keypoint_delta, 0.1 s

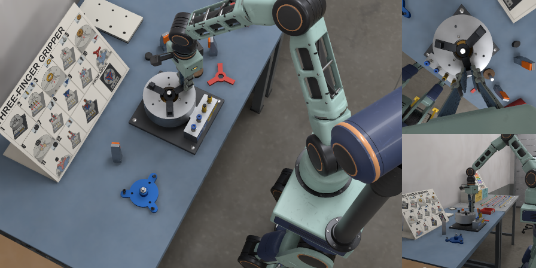R -28 1726 901, 0 100 0, -54 0 84, 13. Base. Camera 1849, 1 92 39, 100 -1 0

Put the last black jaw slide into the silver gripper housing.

R500500500508500488492500512 B500500500
